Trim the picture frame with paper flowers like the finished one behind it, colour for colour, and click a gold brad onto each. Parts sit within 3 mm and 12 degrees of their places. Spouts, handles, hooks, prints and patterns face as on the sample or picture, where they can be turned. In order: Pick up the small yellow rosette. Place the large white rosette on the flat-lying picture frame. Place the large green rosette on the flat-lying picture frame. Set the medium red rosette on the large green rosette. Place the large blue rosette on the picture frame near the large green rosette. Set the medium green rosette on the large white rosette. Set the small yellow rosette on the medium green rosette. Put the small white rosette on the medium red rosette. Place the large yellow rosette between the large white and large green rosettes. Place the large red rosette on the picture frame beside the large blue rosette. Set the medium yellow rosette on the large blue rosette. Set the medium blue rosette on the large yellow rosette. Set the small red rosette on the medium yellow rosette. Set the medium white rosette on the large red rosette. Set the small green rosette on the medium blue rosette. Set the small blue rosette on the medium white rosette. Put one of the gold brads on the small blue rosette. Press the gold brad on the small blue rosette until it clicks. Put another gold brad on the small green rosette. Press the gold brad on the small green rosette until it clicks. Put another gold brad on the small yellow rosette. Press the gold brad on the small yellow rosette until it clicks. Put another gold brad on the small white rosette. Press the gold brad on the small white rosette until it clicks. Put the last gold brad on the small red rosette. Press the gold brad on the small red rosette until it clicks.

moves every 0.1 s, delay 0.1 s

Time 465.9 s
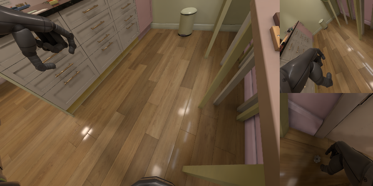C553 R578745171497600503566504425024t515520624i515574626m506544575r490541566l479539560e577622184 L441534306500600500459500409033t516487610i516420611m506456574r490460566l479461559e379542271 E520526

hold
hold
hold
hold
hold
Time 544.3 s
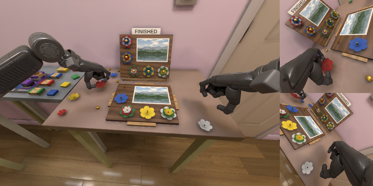C543 R560565306500600500468500595027t516518607i516576608m506543575r490540566l478539559e632540242 L456572343500600500438500422026t516481606i516425607m506456570r490459562l479460556e387549275 E503526

L520490498501482500500
L520493497501482501500
L520495497500482500500e515488512
L520497498500482500500
L520497498500482500500
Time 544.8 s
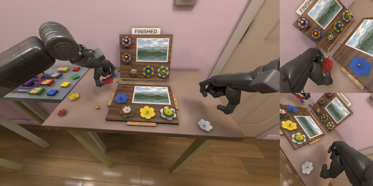C543 R560565306500600500468500595027t516518607i516576608m506543575r490540566l478539559e632540242 L466569343500600500466500406026t516481606i516425607m506456570r490459562l479460556e394544281 E503526

L519497498500483500500
L517497498500484500500
L514498498500487500500
L511498498500490500500
L507499498500493500500
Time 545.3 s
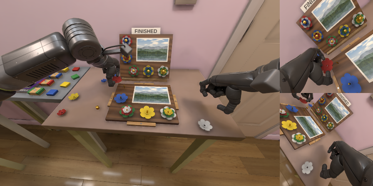C543 R560565306500600500468500595027t516518607i516576608m506543575r490540566l478539559e632540242 L475568342500600500492500400026t516481606i516425607m506456570r490459562l479460556e403540287 E503526

L504499498500495500500
L502499499
hold
hold
hold
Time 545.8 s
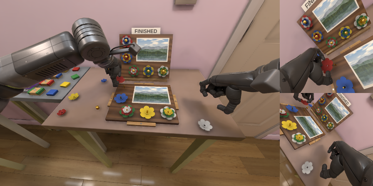C543 R560565306500600500468500595027t516518607i516576608m506543575r490540566l478539559e632540242 L477568342500600500498500400026t516481606i516425607m506456570r490459562l479460556e405540288 E503526

hold
L503500499500501500500
L507502499
L510504499500501500500
L509505499500501500500
L507506499
L504507499500501500500
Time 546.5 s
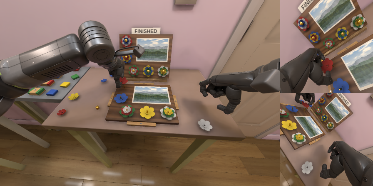C543 R560565306500600500468500595027t516518607i516576608m506543575r490540566l478539559e632540242 L481570342500600500497500400026t516481606i516425607m506456570r490459562l479460556e408541289 E503526

L502506499
L501505499
L500504499
L499505499i500501500
L499507499t500501501i500500501r500500501l500500501e498501499
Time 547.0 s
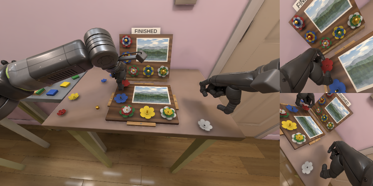C543 R560565306500600500468500595027t516518607i516576608m506543575r490540566l478539559e632540242 L482573342500600500496500400026t516481606i516425607m506456570r490459562l479460556e408542290 E503526

L499509499t499504503i499497503m500500502r500500502l500500502
L499507499t499505503i499495503m500500504
L499506499t499505502r500500502l500500502
hold
L499499499r500501501
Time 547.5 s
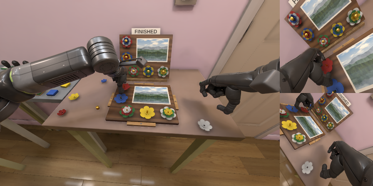C543 R560566306500600500468500595027t516518607i516576608m506543575r490540566l478539559e632540242 L482577342500600500496500400033t515487609i515420610m506456574r490459565l478460558e408544290 E503526

L499494499r500501501l501501501
L498491499t501497497i501503497
L494486498500499500500t500498500i500502500
L487483496500498500500t500497500i500502500m500500498r500500498l500500498
L475484494500497499500t500498499i500499500m500501500r499500500l499500500
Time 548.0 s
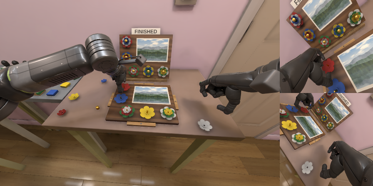C543 R560566306500600500468500595027t516518607i516576608m506543575r490540566l478539559e632540242 L481574342500600500497500400031t515485608i516422609m506456574r490460566l479461560e406541289 E503526

L464489491500495500500t500498499i500501499m500500499r500500499l500500499
L455494490500494500500m500500498r500499499l500500499
L451497489500493500500r500499498l501499498e466502475
L450499488500493500500m500500498e465504472
L450499488500493500500r500500498e468504471
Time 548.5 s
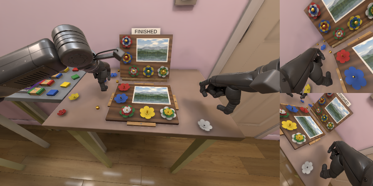C543 R560565306500600500468500595027t516518607i516576608m506543575r490540566l478539559e632540242 L460570337500600500507500400029t515483608i516423609m506456571r490459564l479460557e391542278 E503526

L450500488500493500500m500500499l500500499e470506470
L451500489500493500500m500500499e472507469
L454502489500494500500e476507470
L459504490500495500500e480507472
L467509492499496501500e485508478
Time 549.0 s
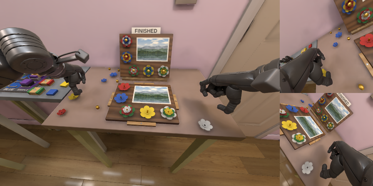C543 R560565306500600500468500595027t516518607i516576608m506543575r490540566l478539559e632540242 L436570332501600501518500402028t515483608i516423609m506456570r490459562l479460556e377545261 E503526

L476512494499497501500e489507483
L487511496500498500500e494503489
L495508498e497502494
L499503499e500503500
Le501502502
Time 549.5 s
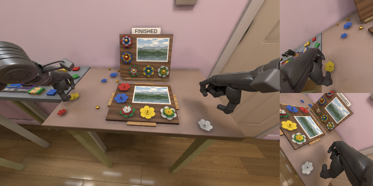C543 R560565306500600500468500595027t516518607i516576608m506543575r490540566l478539559e632539242 L427576330500600500522500403028t515483608i516423609m506456570r490459562l479460556e373548256 E503526

hold
hold
hold
hold
hold
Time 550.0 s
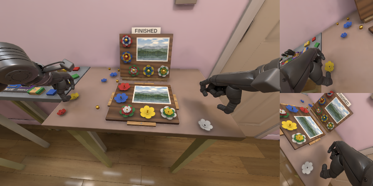C543 R560565306500600500468500595027t516518607i516576608m506543575r490540566l478539559e632540242 L427576330500600500522500403028t515483608i516423609m506456570r490459562l479460556e373548256 E503526

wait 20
L500505499
L500510499
L500511499
L500507499t501500499i500500499m500500504r500500504l500501503
L500504499t501495499i500503499
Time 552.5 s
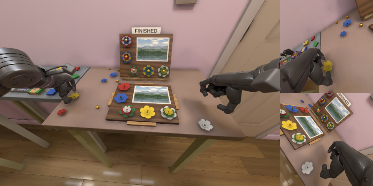C543 R560565306500600500468500595027t516518607i516576608m506543575r490540566l478539559e632540242 L427580330500600500522500403028t515483608i516423609m506456570r490459562l479460556e373549255 E503526

L500502499t501494499
Li501505499r500500501
Li501505500
Li500505500
Lt500502500i499500500
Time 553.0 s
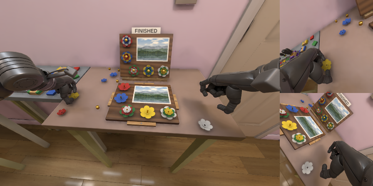C543 R560565306500600500468500595027t516518607i516576608m506543575r490540566l478539559e632540242 L427581330500600500522500403020t516477607i517428608m506456574r490460566l478461559e373549255 E503526

Li500501499m500500499r500500499l501500499
Li500500499m500500498r500500498l501499498
L500496499t500499500i500503500m500500497r500500497
L501490499t500499499l500499498
L503486499500501500500t500499500i500500501m500500502r500500502l500501502
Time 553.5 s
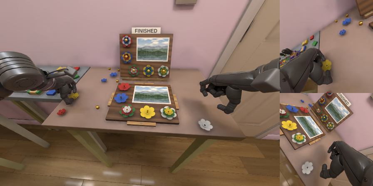C543 R560565306500600500468500595027t516518607i516576608m506543575r490540566l478539559e632540242 L427580330500600500522500403020t516478607i517430607m506456571r490459564l479460557e373549255 E503526

Lt500497500i500501500m500500502r500500501l500501501
Lm500501500
Lm500500498r500500498l500499498
L500498499i500502499
L500494499m500500498
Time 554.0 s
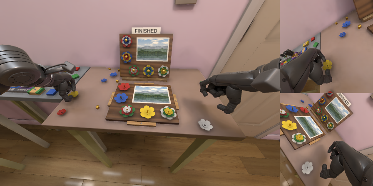C543 R560565306500600500468500595027t516518607i516576608m506543575r490540566l478539559e632540242 L427577330500600500521500402017t516476607i517431608m506457571r490460564l479461557e373548256 E503526

L502489499500501500500i500501500m500500499
L508484498500503500500
L517482497500506500500m500500501
L530484497500510500500t501499500r500500501l500500501
L541489496500514500500
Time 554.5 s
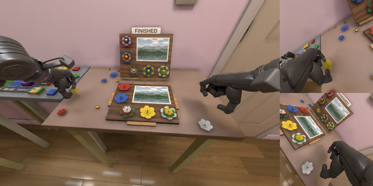C543 R560565306500600500468500595027t516518607i516576608m506543575r490540566l478539559e632540242 L432571329500600500516500401016t516475607i517432608m506457571r490460563l479460557e376546260 E503526

L548493495500517500500m500500501
L551496494500518500500e518494524
L552497494500519500500m500500501l501501501e520493524
L551497494501518500500r500500501e522493524
L548497495501517499500m500500501
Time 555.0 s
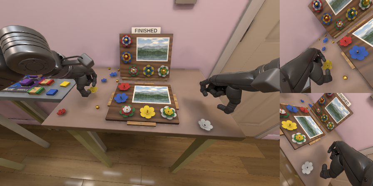C543 R560565306500600500468500595027t516518607i516576608m506543575r490540566l478539559e632539242 L457568327500600500485500401016t517475607i517432608m506457572r490460564l479461558e386543272 E503526

L543498495500515500500
L536498496500513500500
L528498496500510499500
L518498497500507499500
L510498498500504500500
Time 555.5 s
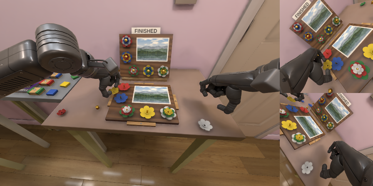C543 R560565306500600500468500595027t516518607i516576608m506543575r490540566l478539559e632540242 L476568325500600500462500407015t517475607i517432608m506457573r491460565l479461558e394542281 E503526

hold
hold
hold
L499499499500500499500
L500499499
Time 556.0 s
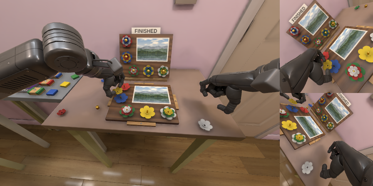C543 R560565306500600500468500595027t516518607i516576608m506543575r490540566l478539559e632540242 L478568325500600500460500408015t517475607i517432608m506457573r491460565l479461558e395542281 E503526

L502501499
L504503498500501500500
L505506497500502501500
L505507496
L503507497500501500500
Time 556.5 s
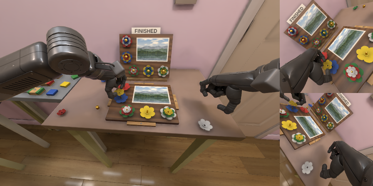C543 R560565306500600500468500595027t516518607i516576608m506543575r490540566l478539559e632540242 L480570324499600500458499409015t517475607i517432608m506457573r491460565l479461558e396543282 E503526

L501506498
L499505499
L499504499
L500504500
L500506499
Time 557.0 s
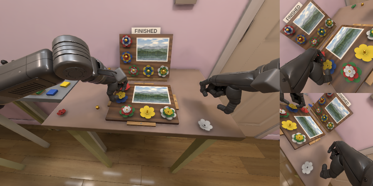C543 R560565306500600500468500595027t516518607i516576608m506543575r490540566l478539559e632540242 L481573324500600500458500409015t517475607i517432608m506457573r491460565l479461558e396545282 E503526

L500506499t500501500i500499500
L499505499t500502500i500497500
Lt500503500i500497500
Lt499505501i499496500
L500495499t499506500i499494500m500500501r500500501
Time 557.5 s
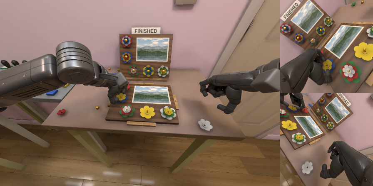C543 R560565306500600500468500595027t516518607i516576608m506543575r490540566l478539559e632540242 L481576324500600499458499409020t517478607i517429608m506457573r491460565l479461558e396546282 E503526

L499491499l500500501e500492499
L498484504501499500500t500502499
L496479510500497500500
L491479523500492500500
L486485536500488500500
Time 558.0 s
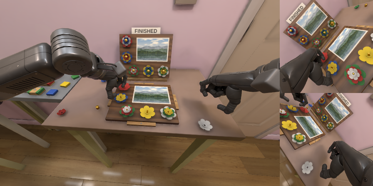C543 R560565306500600500468500595027t516518607i516576608m506543575r490540566l478539559e632540242 L479568329500600500463500407027t517482606i516424608m506457574r491460566l479461559e397542283 E503526

L482492546500485500500
L481497551500483500500
L481499552501482500500e516497510
L481499552501482500500e519496511
L481501550501483500500e521498512
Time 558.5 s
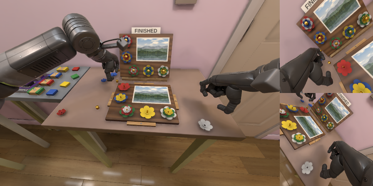C543 R559559306500600500468500595027t516518607i516576608m506543575r490540566l478539559e630534242 L468561355500600499491499400027t517482606i516424608m506457574r491460566l479461559e403534287 E503526

L482507548501484500500e522501512
L485514538502487500500
L489518527502490500500
L494518514
L498513506501498500500
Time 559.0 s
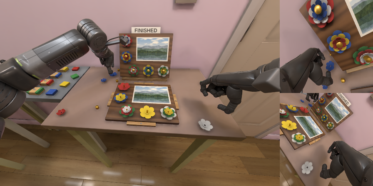C543 R559559306500600500468500595027t516518607i516576608m506543575r490540566l478539559e630534242 L461568372500600500512500401027t517482606i516424608m506457574r491460566l479461559e410536292 E503526

L499507501
hold
L499500499
L500499499
hold
L500500499
L499505499
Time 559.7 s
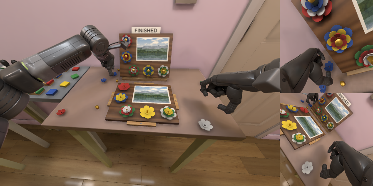C543 R559559306500600500468500595027t516518607i516576608m506543575r490540566l478539559e630534242 L461570373500600500512500401027t517482606i516424608m506457574r491460566l479461559e410538292 E503526

L498510499
L498510499500501500500
L499507499t500496500i501504500
L499504499500500500500t500495500i501505500
L499502499i500505500
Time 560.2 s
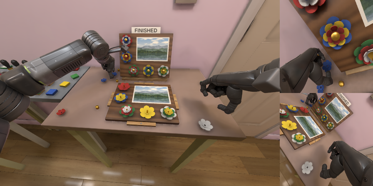C543 R559559306500600500468500595027t516518607i516576608m506543575r490540566l478539559e630534242 L461574373500600500511500401024t516481606i517426608m506457574r491460566l479461559e409540292 E503526

Li500504500
Lt500499500i500502500
Lt500502500
Lm500500498r499500498l500500499
Lt500499499i500503499l500499498
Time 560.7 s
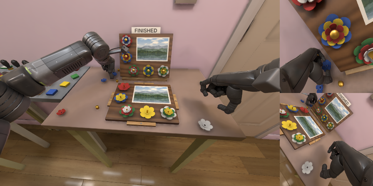C543 R559559306500600500468500595027t516518607i516576608m506543575r490540566l478539559e630534242 L461575373500600500512500401020t516479606i517430608m506457574r491460566l479461559e409540292 E503526

L500498499m500500497r500500497
L500494499l500499498
L500489498t500499500
L500481495i500502500
L501476487500501500500m500500499
